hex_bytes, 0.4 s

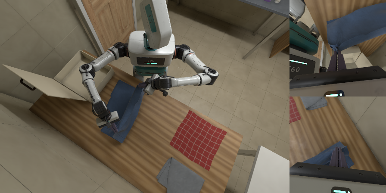R -213 918 77, 16 91 -39, -93 0 -38, 2. L -43 840 382, -56 77 31, -49 0 -87, 4. Base. Camera 1119, -1 94 33, 100 1 0

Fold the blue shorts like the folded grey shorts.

7A2825842800800800FD98147F48B0800800800FE7800800800
